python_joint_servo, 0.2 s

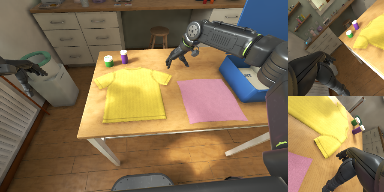R joints 96 37 -102 68 104 -63 -45, 634 -224 58, 6 -34 -94, 36 88 -30, 81, tips 13 -10 103, 18 89 104, 3 90 105, -11 90 102, -24 88 86. L joints 142 86 -128 125 77 -71 41, 452 344 159, 0 0 -100, -100 0 0, 81, tips 13 10 103, 18 -89 104, 3 -90 105, -11 -90 102, -24 -88 86. Torso joints 598. Base. Camera 129 -5 461, 62 -5 -79, -8 -100 0
right.servo_j([1.683, 0.646, -1.782, 1.180, 1.812, -1.107, -0.784])
right.gripper.move(0.081)
right.move_thumb(0.013, -0.010, 0.103)
right.move_index(0.018, 0.089, 0.104)
right.move_middle(0.003, 0.090, 0.105)
right.move_ring(-0.011, 0.090, 0.102)
right.move_little(-0.024, 0.088, 0.086)
left.servo_j([2.474, 1.495, -2.227, 2.184, 1.349, -1.234, 0.719])
left.gripper.move(0.081)
left.move_thumb(0.013, 0.010, 0.103)
left.move_index(0.018, -0.089, 0.104)
left.move_middle(0.003, -0.090, 0.105)
left.move_ring(-0.011, -0.090, 0.102)
left.move_little(-0.024, -0.088, 0.086)
torso.move(0.598)
base.move(0.000, 0.000, 0.000)

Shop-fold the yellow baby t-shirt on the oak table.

right.servo_j([1.657, 0.608, -1.716, 1.063, 2.076, -1.208, -1.029])
